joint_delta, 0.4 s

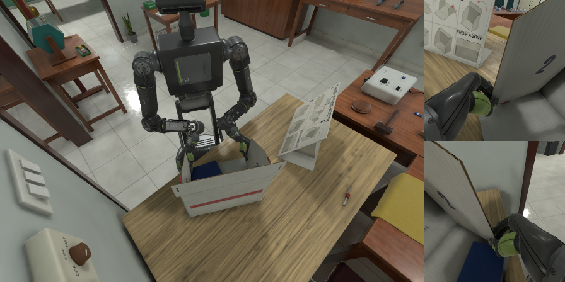R joints 11 13 -52 112 -34 -105 142, 427 -118 68, 67 15 -73, 9 -99 -11, 0, tips 19 45 121, 22 59 125, 4 58 123, -13 53 121, -28 56 109. L joints 3 17 -39 117 -34 -98 135, 429 183 65, 66 -13 -74, -9 -99 9, 0, tips 15 -44 121, 20 -56 125, 2 -57 124, -14 -56 123, -27 -53 108. Torso joints 447. Base. Camera 907 -74 939, -59 10 -80, 22 97 -5

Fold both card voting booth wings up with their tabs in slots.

R501487494490494501502500t503533476i498480492m500492496r500500500l501500500 L499503504497507504500500t503467479i500522489m502512493r500502499l500500500 B500500500
